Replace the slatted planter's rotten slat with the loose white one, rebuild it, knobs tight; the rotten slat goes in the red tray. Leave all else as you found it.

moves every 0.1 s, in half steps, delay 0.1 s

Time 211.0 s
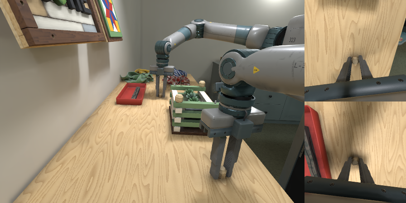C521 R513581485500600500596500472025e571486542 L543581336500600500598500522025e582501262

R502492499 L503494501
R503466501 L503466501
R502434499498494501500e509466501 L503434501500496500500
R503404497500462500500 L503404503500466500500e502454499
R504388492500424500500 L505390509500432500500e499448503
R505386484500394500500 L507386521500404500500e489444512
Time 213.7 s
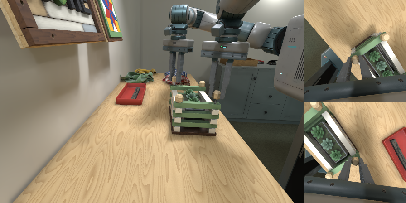C521 R525546441500600500430500571025e558473520 L553546387500600500414500551025e555462304

R500510500 L502510499498498501500
R502514499 L503514501
R502516499 L503516501
R503516501500502500500 L503516501500502500500
R503516501500508500500 L502514499502508499500
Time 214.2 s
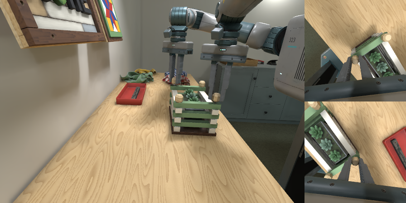C521 R525548441500600500430500571025e558475520 L553549387500600499414500551025e554463305

R502512499500522500500 L502508499502522499500
R502500499500558500500 L502502499500558500500
R500500500500598500500e500488494 L500502500500598500500
R500500500500626500500 L500502500500626500500
R500500500500636500500e504476492 L500502500500636500500e491528499
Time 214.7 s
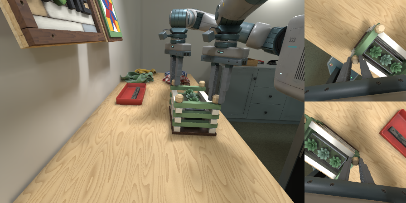C521 R525550441500600500462500593025e558475520 L554550387500600500440500580025e553466304

R500500500500640500500 L500502500500640500500
R500500500500640500500 L501502502500640500500
R501500502500640500500e504476492 L501502502500640500500
R501500502500640500500 L501502502500640500500
R501500502500642500500 L501502502500642500500e492528496
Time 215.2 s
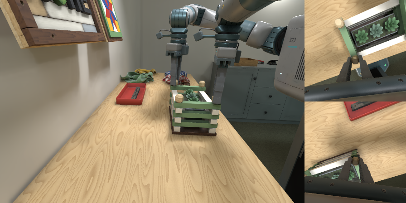C521 R525550441500600500560500580025e559470518 L554550387500600500538500593025e552472304

R501500502500642500500 L501502502500642500500
R501500502500640500500e505472488 L501502502500640500500
R501502502500640500500 L501502502500640500500
R501502502500640500500 L501502502500640500500
R503502503500640500500e506470486 L501502502500640500500e496526499
